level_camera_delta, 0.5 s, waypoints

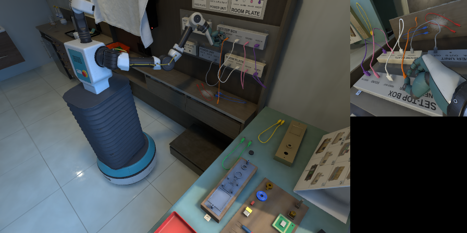R 281 478 1185, 99 7 -10, -8 99 -7, 0, tips 19 34 107, 20 53 109, 6 45 62, -10 43 56, -22 42 51. Base. Camera 1643, -5 68 73, 100 7 0

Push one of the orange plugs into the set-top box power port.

R499499500500500500499t501507496i501490493m500500500r500500500l500500500 B500500500
